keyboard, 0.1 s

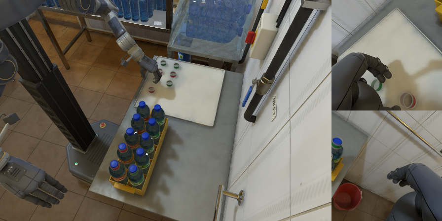R -347 637 182, 0 100 0, 92 0 -40, 96, tips 15 -12 123, 21 106 124, 4 106 125, -13 107 122, -28 104 102. L -88 883 800, 0 100 0, -96 0 29, 50, tips 15 -14 124, 24 -79 125, 7 -79 126, -10 -40 66, -21 -39 59. Base. Camera 995, -1 83 56, 100 1 0

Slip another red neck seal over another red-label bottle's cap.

L> f13 w1
